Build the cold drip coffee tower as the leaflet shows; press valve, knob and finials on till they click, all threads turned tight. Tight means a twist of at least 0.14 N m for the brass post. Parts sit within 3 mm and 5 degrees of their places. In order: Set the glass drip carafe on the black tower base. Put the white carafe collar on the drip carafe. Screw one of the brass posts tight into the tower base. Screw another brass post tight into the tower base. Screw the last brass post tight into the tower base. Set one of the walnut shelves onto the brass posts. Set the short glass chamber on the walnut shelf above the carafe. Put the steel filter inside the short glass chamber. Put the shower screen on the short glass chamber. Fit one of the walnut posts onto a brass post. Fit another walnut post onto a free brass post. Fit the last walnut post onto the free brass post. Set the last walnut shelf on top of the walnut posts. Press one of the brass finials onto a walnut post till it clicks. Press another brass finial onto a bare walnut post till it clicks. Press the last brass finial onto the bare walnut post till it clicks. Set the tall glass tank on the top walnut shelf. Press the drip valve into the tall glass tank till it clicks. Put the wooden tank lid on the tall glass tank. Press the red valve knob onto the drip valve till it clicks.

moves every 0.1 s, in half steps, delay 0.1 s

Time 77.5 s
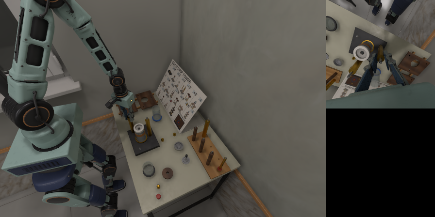C548 R446675393499600499415500553024e422522381

R502502501501608498500
R502502501501610498500
R502502501501610498500
R502502501498610499500
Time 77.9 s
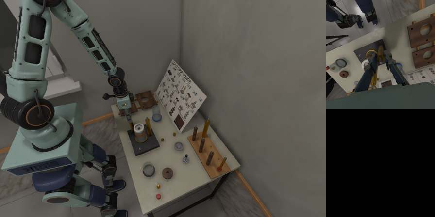C548 R446675393499600500493500600024e416523387

R502502501498608499500
R502502501499608498500e464514534
R502502501499608498500
R502502501498608499500
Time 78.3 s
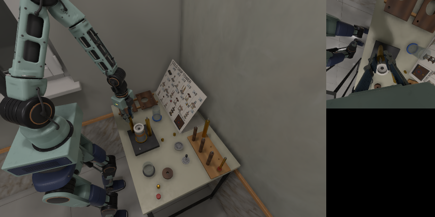C548 R446675393499600500561501579024e411525392

R502502499500608500500e467520533
R501502498500610500500
R500502500498610499500
R500502500498608499500
